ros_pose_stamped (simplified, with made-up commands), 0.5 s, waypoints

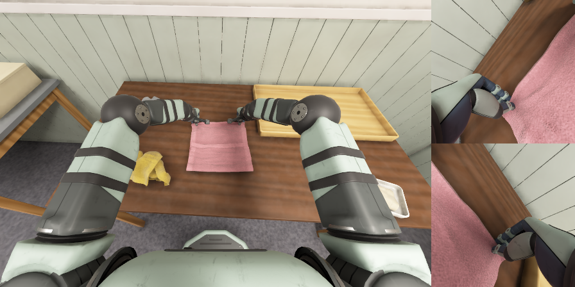R 683 -121 16, 5 1 -100, 100 7 5, 1, tips 12 29 105, 18 44 106, 3 42 106, -11 39 102. L 679 97 15, 5 -1 -100, -100 8 -5, 0, tips 13 -29 104, 17 -42 105, 4 -41 106, -10 -38 102. Base. Head 0 55. Camera 125 0 623, 57 0 -82, 0 -100 0
right_pose: {position: {x: 0.6830, y: -0.1206, z: 0.0162}, orientation: {x: 0.681, y: 0.732, z: 0.018, w: 0.014}}
right_gripper: {position: 0.0010}
right_thumb: {thumb_x: 0.0122, thumb_y: 0.0295, thumb_z: 0.1048}
right_index: {index_x: 0.0175, index_y: 0.0437, index_z: 0.1060}
right_middle: {middle_x: 0.0030, middle_y: 0.0423, middle_z: 0.1057}
right_ring: {ring_x: -0.0106, ring_y: 0.0388, ring_z: 0.1020}
left_pose: {position: {x: 0.6794, y: 0.0971, z: 0.0153}, orientation: {x: -0.679, y: 0.733, z: -0.019, w: 0.015}}
left_gripper: {position: 0.0000}
left_thumb: {thumb_x: 0.0132, thumb_y: -0.0288, thumb_z: 0.1044}
left_index: {index_x: 0.0172, index_y: -0.0416, index_z: 0.1053}
left_middle: {middle_x: 0.0036, middle_y: -0.0412, middle_z: 0.1064}
left_ring: {ring_x: -0.0104, ring_y: -0.0381, ring_z: 0.1025}
base: {forward: 0.0000, left: 0.0000, turn_left: 0.000}
head: {pan: 0.001, tilt: 0.961}

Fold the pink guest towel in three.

right_pose: {position: {x: 0.6794, y: -0.1205, z: 0.0263}, orientation: {x: 0.681, y: 0.732, z: 0.023, w: 0.017}}
right_gripper: {position: 0.0000}
right_thumb: {thumb_x: 0.0175, thumb_y: 0.0662, thumb_z: 0.0844}
right_index: {index_x: 0.0155, index_y: 0.0205, index_z: 0.0938}
right_middle: {middle_x: 0.0044, middle_y: 0.0313, middle_z: 0.0990}
right_ring: {ring_x: -0.0105, ring_y: 0.0387, ring_z: 0.1017}
left_pose: {position: {x: 0.6769, y: 0.0971, z: 0.0263}, orientation: {x: -0.680, y: 0.733, z: -0.020, w: 0.018}}
left_thumb: {thumb_x: 0.0174, thumb_y: -0.0633, thumb_z: 0.0858}
left_index: {index_x: 0.0151, index_y: -0.0223, index_z: 0.0942}
left_middle: {middle_x: 0.0044, middle_y: -0.0277, middle_z: 0.0984}
left_ring: {ring_x: -0.0104, ring_y: -0.0385, ring_z: 0.1021}
base: {forward: 0.0007, left: 0.0000, turn_left: 0.000}
